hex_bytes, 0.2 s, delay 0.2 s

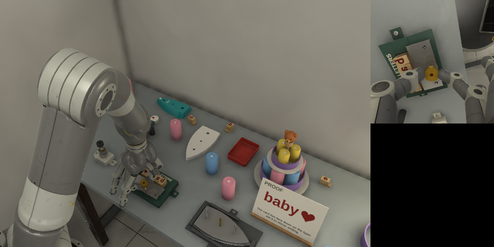R -189 924 670, -3 100 -2, -81 -4 -59, 21, tips 0 -25 175, 30 95 176, 0 20 178, -30 97 176. Base. Camera 996, -4 70 71, 100 5 0

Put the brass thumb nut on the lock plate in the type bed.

7FC7FD82D800800800F50800800800800800800800800800800800800800800800
